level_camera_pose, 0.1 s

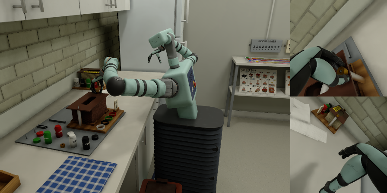R 74 447 1846, 0 100 0, -95 0 30, 81, tips 13 -10 103, 18 89 104, 3 90 105. L -296 499 1304, 0 100 1, 100 0 -2, 20, tips 14 -23 105, 21 -56 105, 5 -56 105. Base. Camera 640, 0 38 93, 100 1 0
R519612711500600500405500530081t500500500i500500500m500500500 L426625576500600501600500498020t500500500i500500500m500500500 B500500500

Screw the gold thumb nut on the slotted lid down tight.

L426625576500600499591500541001t498494500i499505500m500504500
